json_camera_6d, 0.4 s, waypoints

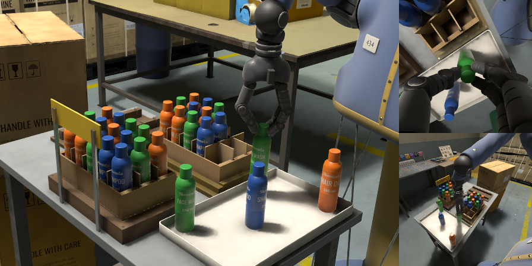R 152 -19 1321, -3 91 40, 99 -2 12, 16, tips 0 -19 177, 15 19 178, -15 20 178. Base. Camera 706, 3 -91 -40
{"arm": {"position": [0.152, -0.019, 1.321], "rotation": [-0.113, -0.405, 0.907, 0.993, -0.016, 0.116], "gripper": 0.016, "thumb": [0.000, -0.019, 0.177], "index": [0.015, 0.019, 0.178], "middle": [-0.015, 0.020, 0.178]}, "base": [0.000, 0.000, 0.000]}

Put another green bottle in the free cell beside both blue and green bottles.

{"arm": {"position": [0.149, -0.110, 1.295], "rotation": [-0.104, -0.404, 0.909, 0.994, -0.022, 0.104], "gripper": 0.001, "thumb": [0.000, -0.009, 0.173], "index": [0.015, 0.012, 0.176], "middle": [-0.015, 0.011, 0.175]}, "base": [0.000, 0.000, 0.000]}
